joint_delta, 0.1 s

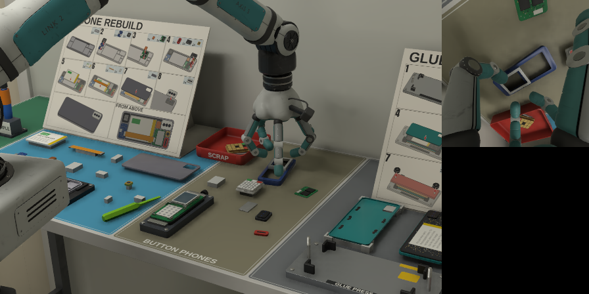R joints 26 55 70 0 55 -115, 657 -297 35, 0 0 -100, 3 100 0, 49, tips 0 -32 133, 113 -37 129, 19 26 134, -19 26 134, -112 -36 130. Torso joints 652. Base. Camera -682 -700 644, 86 34 -39, 35 -93 -4

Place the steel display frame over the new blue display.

R500507499500494503500t500500500i500500500m500500500r501501500l501500501 B500500500
